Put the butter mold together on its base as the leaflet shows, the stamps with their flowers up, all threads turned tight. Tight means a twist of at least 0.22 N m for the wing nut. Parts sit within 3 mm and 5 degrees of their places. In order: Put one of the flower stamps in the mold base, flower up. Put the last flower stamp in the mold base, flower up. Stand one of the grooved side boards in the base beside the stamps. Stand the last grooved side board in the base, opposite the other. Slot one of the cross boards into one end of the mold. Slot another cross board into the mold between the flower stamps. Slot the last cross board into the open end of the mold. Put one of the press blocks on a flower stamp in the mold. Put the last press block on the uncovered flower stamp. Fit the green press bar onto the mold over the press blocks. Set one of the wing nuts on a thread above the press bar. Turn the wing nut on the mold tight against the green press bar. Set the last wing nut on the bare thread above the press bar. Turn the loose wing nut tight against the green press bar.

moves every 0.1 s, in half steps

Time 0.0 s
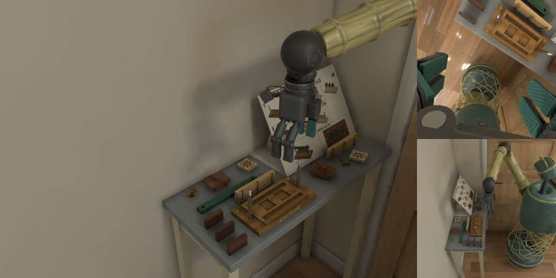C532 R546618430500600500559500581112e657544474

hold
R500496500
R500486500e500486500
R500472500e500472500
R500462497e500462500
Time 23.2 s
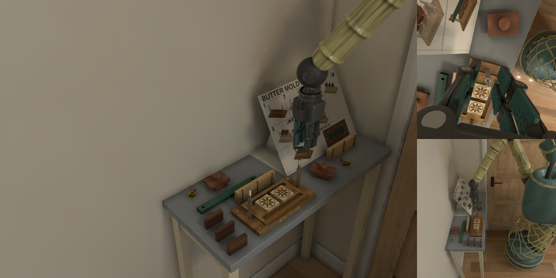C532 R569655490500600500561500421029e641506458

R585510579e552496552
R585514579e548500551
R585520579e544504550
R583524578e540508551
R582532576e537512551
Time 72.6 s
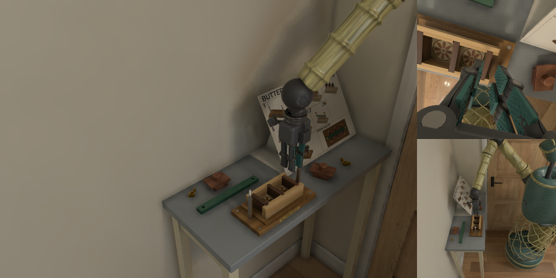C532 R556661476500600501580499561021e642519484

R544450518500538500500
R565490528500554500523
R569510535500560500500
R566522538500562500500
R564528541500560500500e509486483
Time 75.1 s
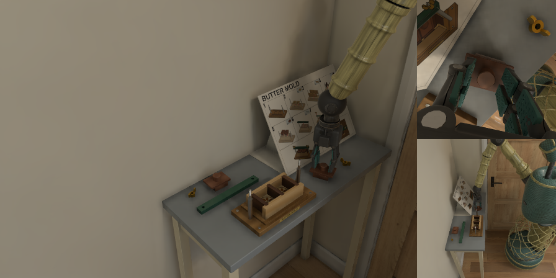C532 R590686502501600500586500448044e637520481

R500510497501500501472e494506503
hold
R500500500
hold
R500498500
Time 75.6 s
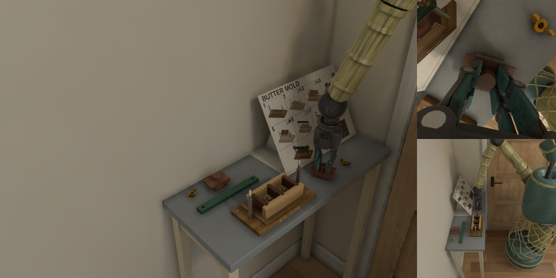C532 R590687502500600501586500448025e636520481

R500486500
R499472499500498500500
R494448494500488500500
R490428490500478500500
R482422484499462499500e559466494
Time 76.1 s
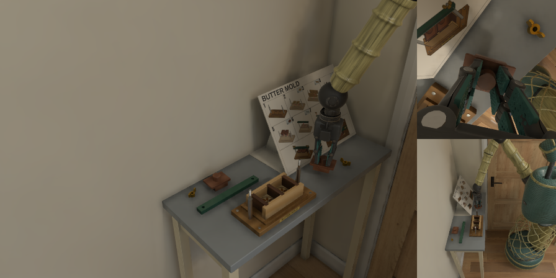C532 R589677501500600501590501456025e644514478

R473426479499448499500e561476507
R468436476499440499500e555486516
R466446475500436500500e547496524
R465454473500432500500e538504530
R463460472499432499500e531510534
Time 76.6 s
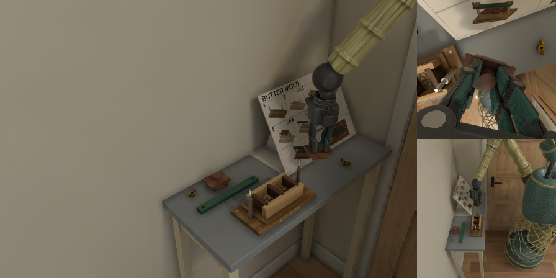C532 R582661495500600501600500505025e658510482

R463466472499430499500e524516538
R462470473499430501500e520520540
R463474472499428501500e513524541
R465480470499428499500e506528540
R462482470500428500500e499530538
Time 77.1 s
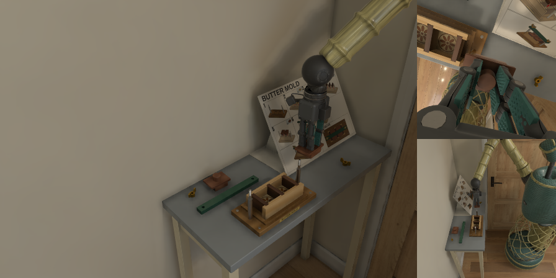C532 R572652488500600501574499567025e662516493

R462486470500428500500
R463490472499426501500
R462496470497426500500
R462502470500428500500e477540534
R462506470500428500500
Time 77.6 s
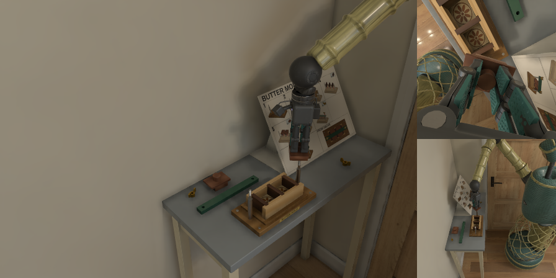C532 R560650479500600500506500600025e657525502

R462514470499428501500
R465524470499428501500
R469538475500434500500e459548524
R472550477500446500500e458550523
R480558486499464501500
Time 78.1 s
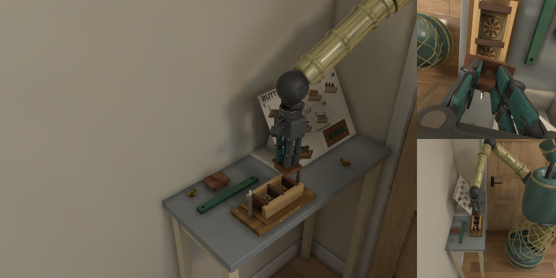C532 R551658472500600500446500584025e647538508

R490556493499480501500
R497540494
R500526497501498501500
hold
R501502499
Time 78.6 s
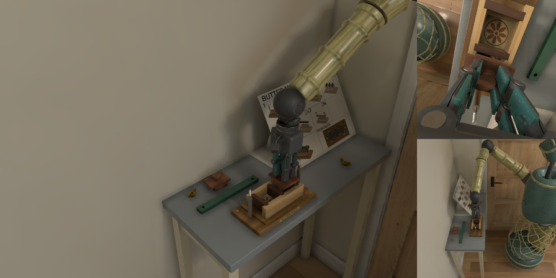C532 R550668471499600500438500579025e641542509

hold
hold
R500500500
R499502501499500499500
R499506501497500500500
R500510500
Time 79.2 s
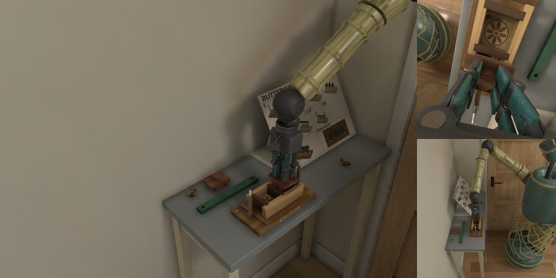C532 R550669471500600499438501579025e641543510

R500510500
R499508499
R499506499
R500506500
R501508499e497508506
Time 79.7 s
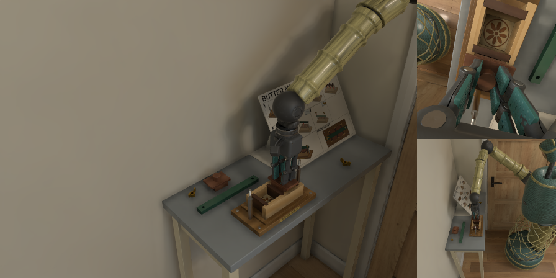C532 R550671471499600499439501579025e640544510

R501508499
R500508500
R499510499
R499510499
R500508500
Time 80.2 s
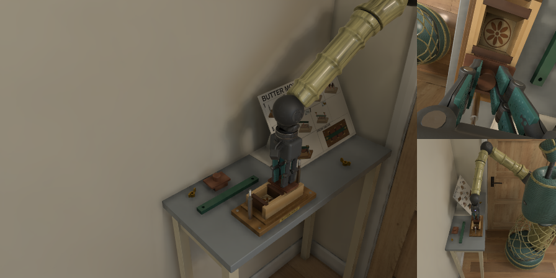C532 R549674471499600499439501579025e639546510

R501508499
hold
hold
hold
R500500500
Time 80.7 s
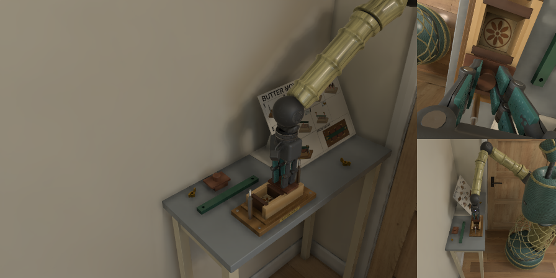C532 R550675471499600499439501579025e639546510

hold
hold
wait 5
R500500500500500500510
hold
hold
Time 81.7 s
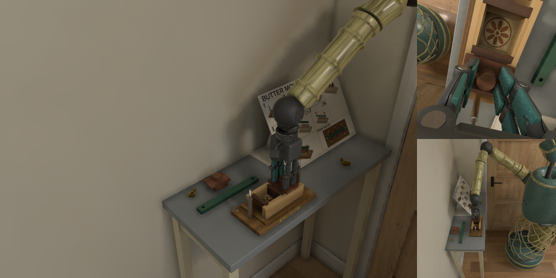C532 R550675471499600499439501579035e639546510

hold
R499496499500500500509
R500488497
R497478500
R486460506
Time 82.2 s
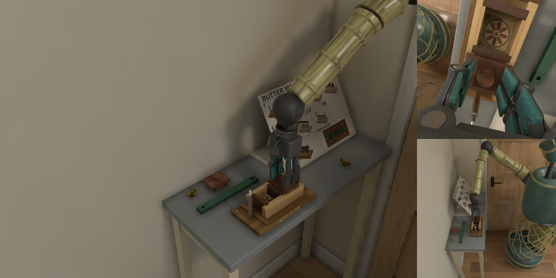C532 R549672471499600499439501579044e640545510

R465448516
R434462530500502500500e479514499
R408488541e452536497
R395506545501502499500e438546491
R394514547e431552487
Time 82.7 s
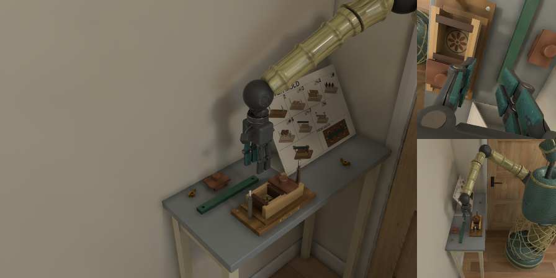C532 R527665481500600499440501580044e632550509

R397518544501502501500e431554484
R400522544501504501500e431556482
R405530541e434560482
R414536538e439562482
R434536530
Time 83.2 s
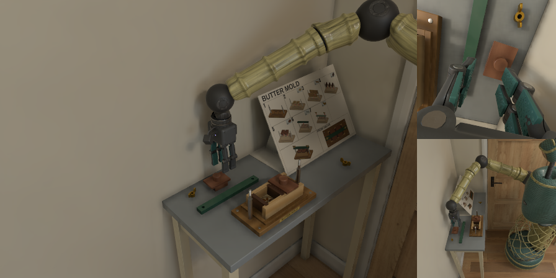C532 R502673492501600498441502581044e613566504

R455534520503502503500
R476528510
R490520501
R499510501
hold
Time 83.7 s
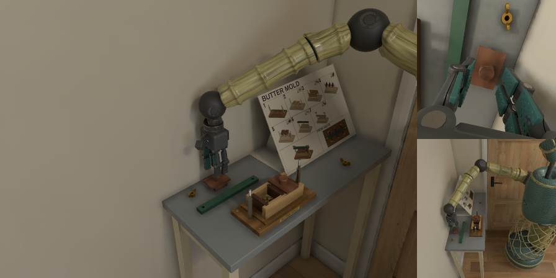C532 R497678494500600499442500581044e607573502

hold
hold
R500510500499500501500
R500522500499502501500
R500534500
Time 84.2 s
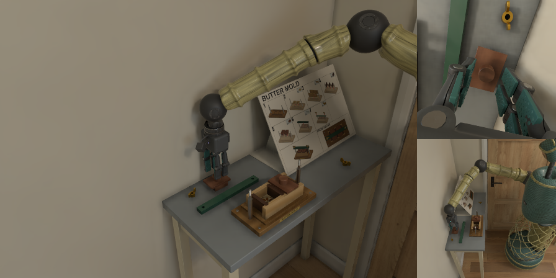C532 R497682494499600499443500582044e607574502

R499536499
R499528499
R500514500500500500472e499514504
R500506500
hold
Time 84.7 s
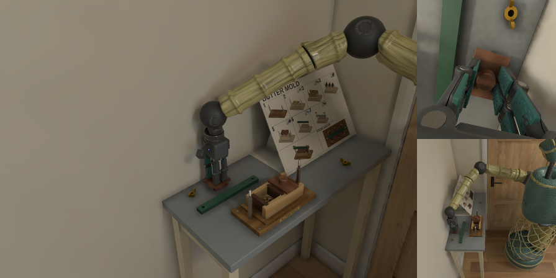C532 R497687494499600499443501582032e606578503

hold
hold
hold
R501498499
R501486499
R504470496500504500500
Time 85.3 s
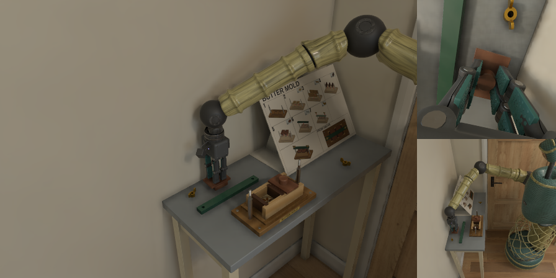C532 R497686494499600499443501582025e606577503

R518456484500520500500
R534446472500536500500
R545446460500550500500e530428490
R552454453499558499500e531426486
R557462449499562499500e528424477
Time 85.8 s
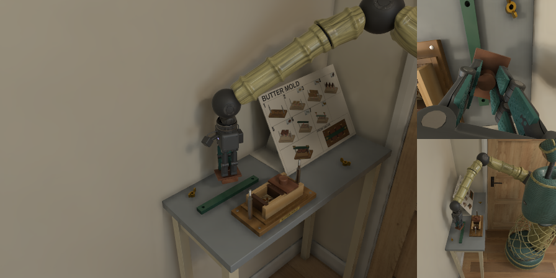C532 R507674486498600499476500597025e613560500

R557466449500564497500e527424470
R558468448500564497500
R558470448499564499500
R558474448499566499500
R558480448499566499500e520432449
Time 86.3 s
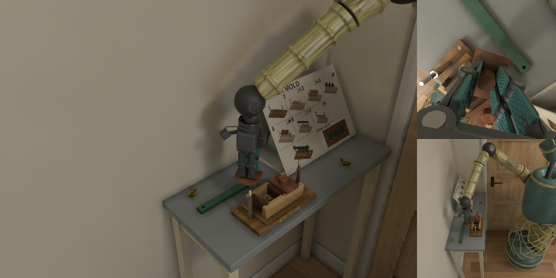C532 R524665471499600500542501591025e620539489

R557486449499564499500e517438446
R555492453500558497500e513444442
R545502460500548497500e506458449
R533512470500538500500e497474460
R516520484500522500500
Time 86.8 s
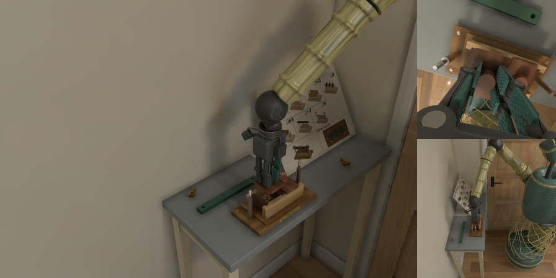C532 R536666460499600500578501562025e623525475

R506522494
R501514499
hold
hold
hold
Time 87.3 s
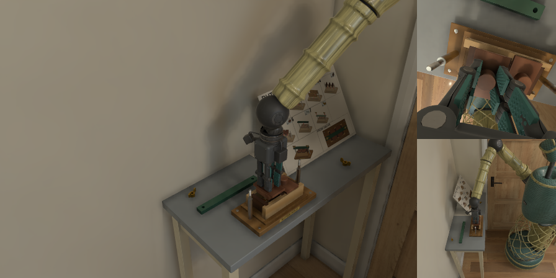C532 R537668460499600500579500562025e621526474

hold
R497504500
R496508501500502500500
R496510501
R499510501
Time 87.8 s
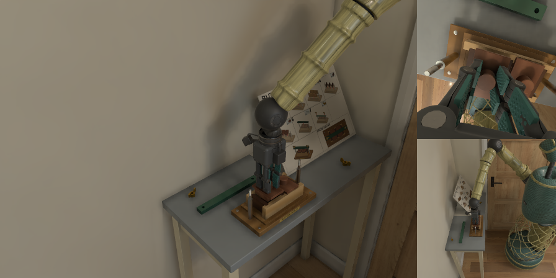C532 R536670460500600500579500561025e620527474

R500508500
R500506500
R500508500
R500508500
R500508500
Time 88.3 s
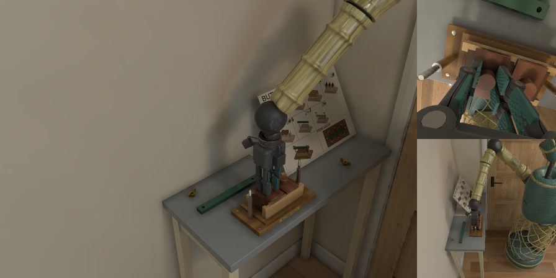C532 R536672460499600500579500561025e619528474

R500508500
R501510499
R501510499
R499508499
R499508499
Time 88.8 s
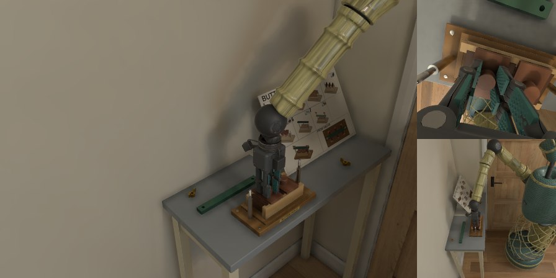C532 R536675460499600500579501561025e617529474

hold
hold
R500500500
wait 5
R501500499501500499510
hold
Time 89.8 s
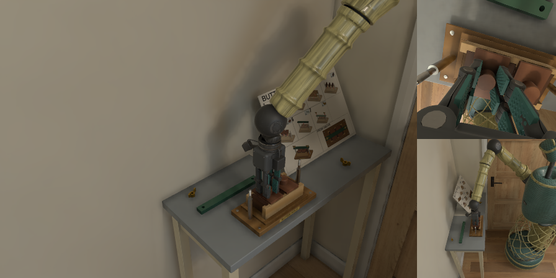C532 R536675460499600500579500561025e617529473

hold
hold
R499492501500498500506
R499482501
R493470504500488500500
